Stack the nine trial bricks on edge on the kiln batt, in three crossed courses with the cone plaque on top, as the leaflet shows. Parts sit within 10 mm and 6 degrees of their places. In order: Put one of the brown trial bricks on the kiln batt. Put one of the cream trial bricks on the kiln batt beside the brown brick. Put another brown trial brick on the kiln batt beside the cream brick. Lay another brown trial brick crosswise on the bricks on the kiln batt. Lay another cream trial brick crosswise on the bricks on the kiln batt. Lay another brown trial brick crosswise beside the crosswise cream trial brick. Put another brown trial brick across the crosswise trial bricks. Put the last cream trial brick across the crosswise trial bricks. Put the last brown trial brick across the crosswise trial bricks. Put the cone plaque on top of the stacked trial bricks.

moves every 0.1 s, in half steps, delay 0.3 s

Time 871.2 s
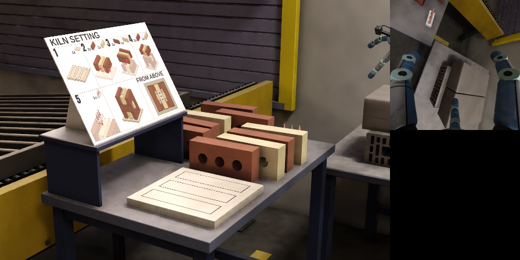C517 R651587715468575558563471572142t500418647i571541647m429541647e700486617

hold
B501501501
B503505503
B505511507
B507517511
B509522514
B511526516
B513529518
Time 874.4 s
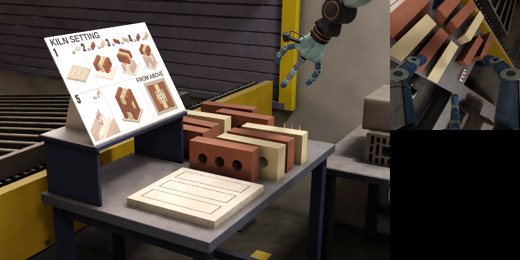C517 R566591681458583538540480589112t500434647i555532647m445532647e641486613

R427554453480508484500t500508500
R427556451480510484500t500504500i488493499m512493499
R431554451478510484500t500501500i499499500m501499500
R432554453478512484500i498499500m502499500
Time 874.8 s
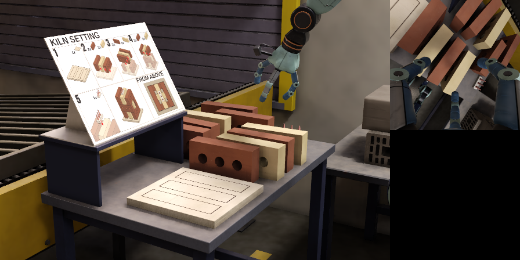C517 R547604670472593524543490590094t500444647i547527647m453528647e624491624

R432554455480512485500t500502500i504502500m496502500
R437550458486508490500t500502500
R449542462492506494500
R466528473495504497500
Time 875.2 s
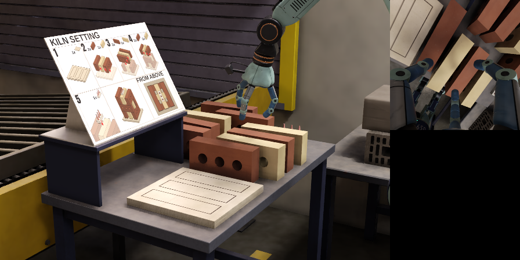C517 R532616660486598511550498587087t500446647i543525647m457525647e604500629

R480516485
R490508495
R497504499500500500500
R500500500
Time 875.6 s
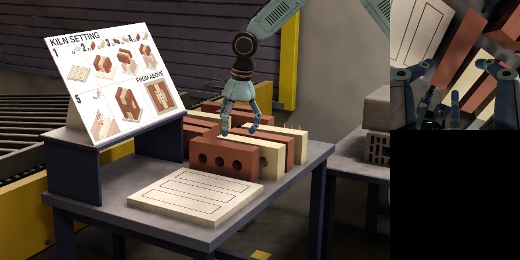C517 R524622654489599507553500585088t500447647i545526646m455526646e595506630

hold
hold
hold
R497508505
R492520509499502498500
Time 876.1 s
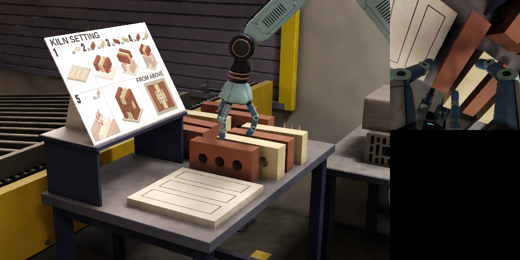C517 R524623653489599507553500585088t500447647i545526646m455526646e595507630

R489532510
R489538510
R490534508
R491528505
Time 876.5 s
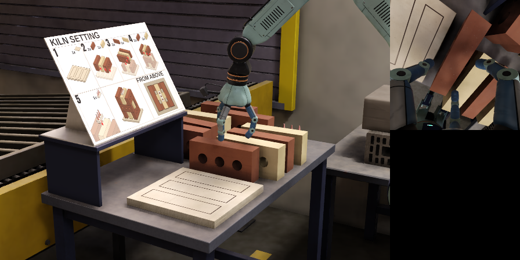C517 R522627655490599507553500584088t500447647i545526646m455526646e591509631

R492522503
R492518503m499500500
R495516504
R497516503i501500500
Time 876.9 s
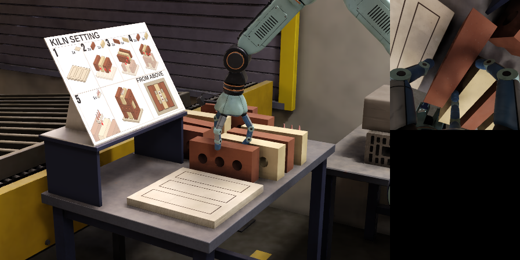C517 R520633656490599507554500584089t500447647i545526646m454526646e587514632

Ri501500500m501501501
R498510501
Rm502502501
Rm503502501
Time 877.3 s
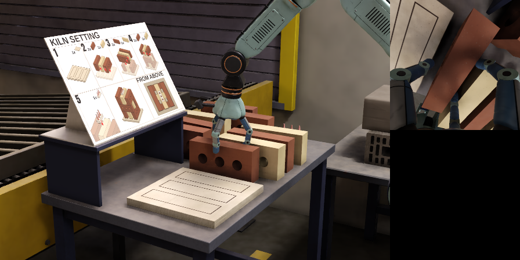C517 R519635657492599507554499584090t500447647i545526646m452525646e586515633

Rm504502501
hold
Rm504502500
hold
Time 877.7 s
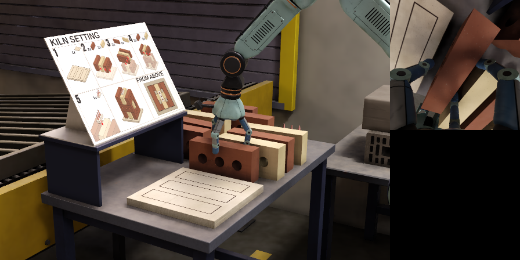C517 R519636657491599507554499584091t500447647i546526646m452526647e586515633

Rm504502500
R501502502
Rm503502500
hold
Rm502502499
hold
